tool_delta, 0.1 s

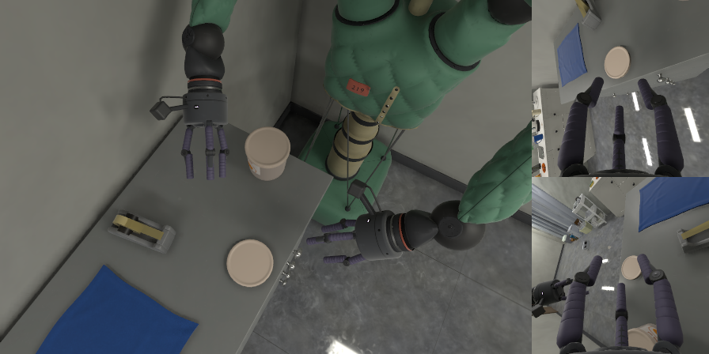R -105 596 272, 2 46 -89, -97 22 9, 58. L 119 678 158, -73 69 4, 34 30 89, 57. Camera 824, 1 91 41, 100 -1 0

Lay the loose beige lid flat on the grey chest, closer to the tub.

R469494549513482494500 L498488535492496510500
